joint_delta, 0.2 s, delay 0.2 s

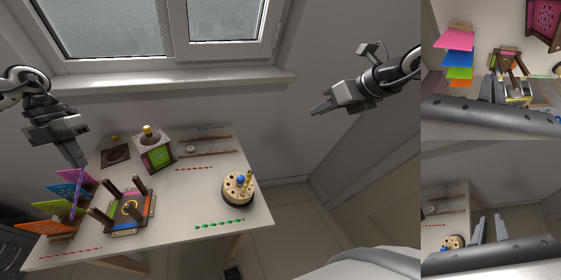R joints 44 111 -37 125 -88 57 27, 390 -421 255, 57 -1 -82, -2 -100 0, 18. L joints 88 47 -85 79 -72 109 -154, 440 264 167, -40 -13 -91, -12 -97 19, 5. Torso joints 421. Base. Camera 120 -21 473, 71 -18 -68, -25 -97 0

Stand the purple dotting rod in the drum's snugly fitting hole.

R500500501500501501500500 L567519558551565457528495 B500500500
